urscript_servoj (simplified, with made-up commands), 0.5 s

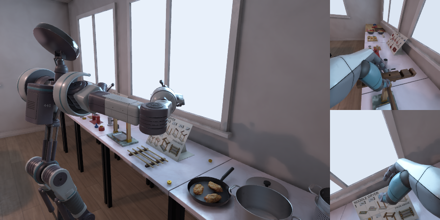R joints 134 98 -121 128 -134 41 -65, 616 -437 1237, 59 58 -57, 70 -71 0, 46, tips 21 25 153, 29 91 155, 5 91 155. L joints 77 54 -70 124 28 -103 142, 689 250 1119, 55 -19 -81, -31 -95 1, 22, tips 22 -38 153, 31 -79 154, 6 -80 154. Torso joints 547. Base. Camera -675 -1155 1577, 83 50 -26, 53 -85 3
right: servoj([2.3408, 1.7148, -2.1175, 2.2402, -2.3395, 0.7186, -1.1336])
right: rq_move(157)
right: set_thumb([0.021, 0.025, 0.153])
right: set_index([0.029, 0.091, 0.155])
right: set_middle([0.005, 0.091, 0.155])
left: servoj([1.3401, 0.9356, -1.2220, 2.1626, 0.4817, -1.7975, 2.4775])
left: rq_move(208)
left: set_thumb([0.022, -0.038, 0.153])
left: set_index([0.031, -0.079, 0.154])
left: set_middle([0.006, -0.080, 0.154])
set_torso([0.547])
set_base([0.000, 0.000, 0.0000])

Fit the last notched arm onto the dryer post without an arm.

right: servoj([2.3389, 1.7144, -2.1205, 2.2393, -2.3416, 0.7169, -1.1321])
right: rq_move(155)
right: set_thumb([0.022, 0.024, 0.153])
right: set_middle([0.006, 0.091, 0.154])
left: servoj([1.3078, 0.9351, -1.2552, 2.1503, 0.4416, -1.7645, 2.5049])
left: rq_move(240)
left: set_thumb([0.026, -0.066, 0.143])
left: set_index([0.030, -0.060, 0.147])
left: set_middle([0.007, -0.071, 0.151])
set_base([0.000, 0.000, -0.0001])
